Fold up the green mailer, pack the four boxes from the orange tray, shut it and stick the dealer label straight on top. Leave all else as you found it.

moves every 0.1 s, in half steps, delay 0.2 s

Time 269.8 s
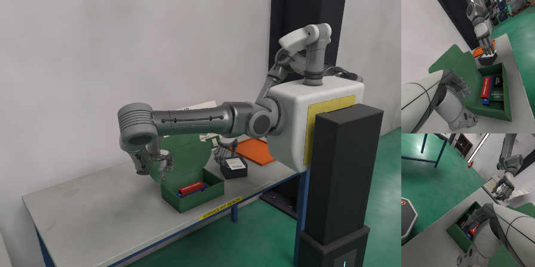C523 R531689624493599509433502425071t511507634i525595635m506594635r488595631e605579662 L459681575504599513471514405044t514479634i525419635m506419635r489418631e455585475

R589484580506484501500e578476515
R586484580506486501500e574480510
R586488580504488500500e571482507
R584486581504488502500e569482503
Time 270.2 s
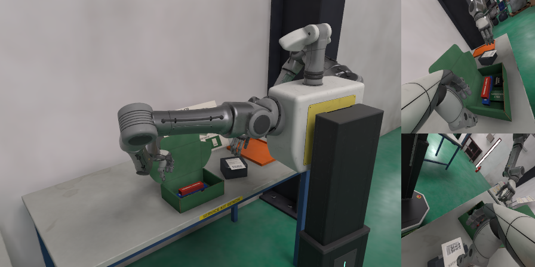C523 R549685640489599512442504418071t511507634i525595635m506594635r488596631e624573667 L459681575504599513471514405044t514479634i525419635m506419635r489418631e455585475

R584488584505486503500e572490502
R583488583506486501500e578504503
R584490584506488501500e585522502
R585492587504488500500e586532501
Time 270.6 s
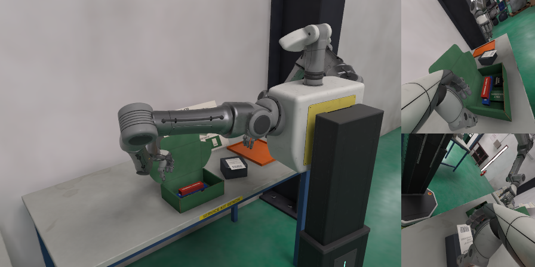C523 R566682657485598515450505414071t511507634i525595635m506594635r488596631e641569668 L459681575504599513471514405044t514479634i525419635m506419635r489418631e455585475

R587494588504488500500e585542498
R584494588506488501500e571534495
R584498588506488501500
R578498583505488503500
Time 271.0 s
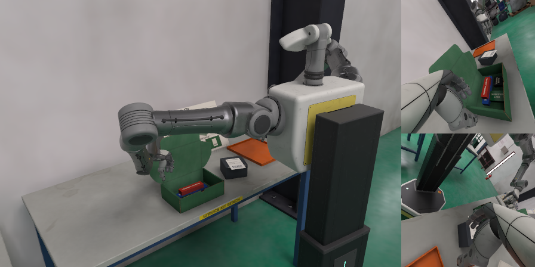C523 R582681674482597517458508410071t511507634i525595635m506594635r488596631e659575668 L459681575504599513471514405044t514479634i525419635m506419635r489418631e455585475

R551498552
R523500521
R505500503501500498500
hold
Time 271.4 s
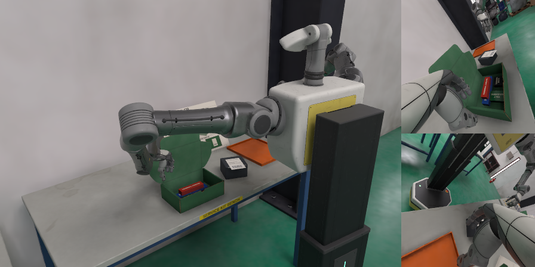C523 R594680687479596518464509407072t511507634i525595635m506594635r488596631e669578666 L459681575504599513471514405044t514479634i525419635m506419635r489418631e455585475

B500501500
B498507504
B494520510
B489535517
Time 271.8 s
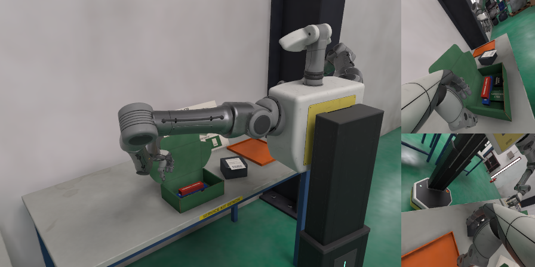C523 R594680688479596518464510407072t511507634i525595635m506594635r488596631e669578666 L459681575504599513471514405044t514479634i525419635m506419635r489418631e455585475

B485547523
B482555528
R495496492 B481559530
B481559530
